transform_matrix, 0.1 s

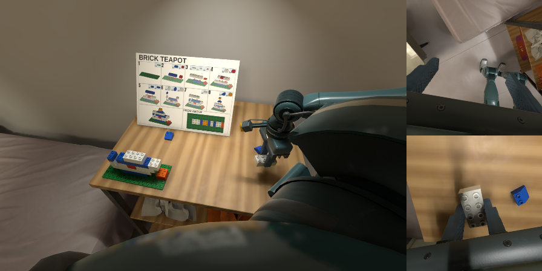R 228 -421 86, 0 0 -100, 83 -56 0, 31. L 452 363 297, 0 0 -100, 0 -100 0, 110. Base. Head -39 46. Camera 91 -51 545, 54 -44 -72, -63 -78 0
right matrix: 0.564 0.825 0.002 0.228 0.825 -0.564 0.002 -0.421 0.003 0.001 -1.000 0.086; gripper: 0.031
left matrix: 1.000 0.001 0.000 0.452 0.001 -1.000 0.000 0.363 0.000 0.000 -1.000 0.297; gripper: 0.110
base: 0.000 0.000 0.000
head: -0.680 0.805

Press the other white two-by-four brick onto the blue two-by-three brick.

right matrix: 0.593 0.805 0.003 0.257 0.805 -0.593 0.002 -0.387 0.003 0.001 -1.000 0.111; gripper: 0.000
left matrix: 1.000 0.000 0.000 0.452 0.000 -1.000 0.000 0.363 0.000 0.000 -1.000 0.297
head: -0.678 0.805
